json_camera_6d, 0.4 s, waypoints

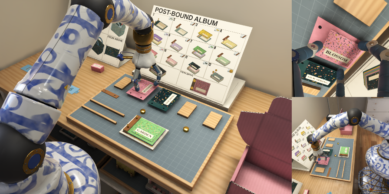R -8 -61 1017, 1 78 63, 56 -53 64, 77, tips 0 -46 147, 40 23 146, -40 23 146. Base. Camera 658, 0 -78 -63
{"arm": {"position": [-0.008, -0.061, 1.017], "rotation": [-0.827, -0.350, 0.439, 0.561, -0.526, 0.639], "gripper": 0.077, "thumb": [0.000, -0.046, 0.147], "index": [0.040, 0.023, 0.146], "middle": [-0.040, 0.023, 0.146]}, "base": [0.000, 0.000, 0.000]}

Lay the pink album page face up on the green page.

{"arm": {"position": [-0.007, -0.050, 1.026], "rotation": [-0.832, -0.345, 0.434, 0.554, -0.529, 0.643], "gripper": 0.076, "thumb": [0.000, -0.046, 0.146], "index": [0.040, 0.024, 0.146], "middle": [-0.040, 0.023, 0.146]}, "base": [0.000, 0.000, 0.000]}
